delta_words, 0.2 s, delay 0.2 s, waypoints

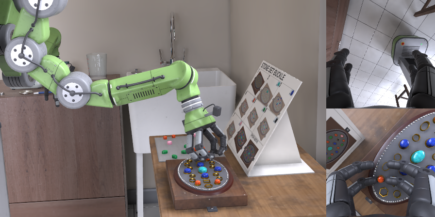R 120 494 1450, 31 91 -28, -66 -1 -75, 22, tips 18 -19 131, 18 19 131, -18 17 129, -18 -17 129. L -458 455 2163, 0 100 0, 48 0 -88, 126, tips 18 74 147, 18 -74 147, -18 -74 147, -18 74 147. Base. Camera 541, -1 23 97, 100 4 0

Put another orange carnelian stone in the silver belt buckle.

R up 9 tipaway 0 open 1t500500500i500500500m500502501r500498501 L right 0 B500500500
